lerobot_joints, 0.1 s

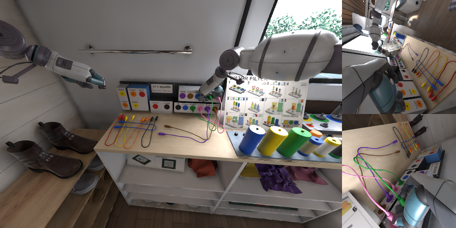R joints 148 45 -114 91 101 -55 -55, 873 -240 131, 43 -38 -82, 8 92 -38, 14, tips 25 34 133, 26 82 134, 8 56 83. L joints 132 74 -81 106 117 -56 -80, 756 335 254, 65 -6 -76, 9 100 0, 14, tips 24 -34 133, 26 -83 135, 8 -54 93. Torso joints 289. Base. Head 0 35. Camera 263 0 455, 81 0 -58, 0 -100 0
{"right_j1.pos": 147.8, "right_j2.pos": 44.8, "right_j3.pos": -114.1, "right_j4.pos": 90.8, "right_j5.pos": 100.7, "right_j6.pos": -54.9, "right_j7.pos": -55.4, "right_grip.pos": 12, "right_thumb_x.pos": 24.7, "right_thumb_y.pos": 34.2, "right_thumb_z.pos": 132.6, "right_index_x.pos": 26.0, "right_index_y.pos": 81.9, "right_index_z.pos": 134.1, "right_middle_x.pos": 8.3, "right_middle_y.pos": 55.5, "right_middle_z.pos": 83.4, "left_j1.pos": 132.4, "left_j2.pos": 74.0, "left_j3.pos": -80.7, "left_j4.pos": 105.6, "left_j5.pos": 117.1, "left_j6.pos": -55.8, "left_j7.pos": -80.3, "left_grip.pos": 12, "left_thumb_x.pos": 24.2, "left_thumb_y.pos": -34.0, "left_thumb_z.pos": 133.4, "left_index_x.pos": 25.6, "left_index_y.pos": -82.7, "left_index_z.pos": 135.4, "left_middle_x.pos": 8.1, "left_middle_y.pos": -54.3, "left_middle_z.pos": 93.1, "t1.pos": 289.4, "forward.pos": 0.0, "left.pos": 0.0, "turn_left.pos": 0.0, "pan.pos": -0.1, "tilt.pos": 35.5}

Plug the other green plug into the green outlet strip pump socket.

{"right_j1.pos": 148.0, "right_j2.pos": 44.6, "right_j3.pos": -113.9, "right_j4.pos": 90.7, "right_j5.pos": 100.8, "right_j6.pos": -55.3, "right_j7.pos": -55.2, "right_grip.pos": 12, "right_thumb_x.pos": 24.5, "right_thumb_y.pos": 33.6, "right_thumb_z.pos": 133.3, "right_index_x.pos": 26.0, "right_index_y.pos": 81.9, "right_index_z.pos": 135.1, "right_middle_x.pos": 8.4, "right_middle_y.pos": 55.1, "right_middle_z.pos": 94.0, "left_j1.pos": 132.4, "left_j2.pos": 74.0, "left_j3.pos": -80.7, "left_j4.pos": 105.6, "left_j5.pos": 117.2, "left_j6.pos": -55.8, "left_j7.pos": -80.3, "left_grip.pos": 12, "left_thumb_x.pos": 24.0, "left_thumb_y.pos": -33.9, "left_thumb_z.pos": 133.4, "left_index_x.pos": 25.7, "left_index_y.pos": -82.8, "left_index_z.pos": 135.2, "left_middle_x.pos": 8.0, "left_middle_y.pos": -54.8, "left_middle_z.pos": 92.6, "t1.pos": 289.4, "forward.pos": -0.1, "left.pos": 0.0, "turn_left.pos": 0.0, "pan.pos": -0.1, "tilt.pos": 35.5}
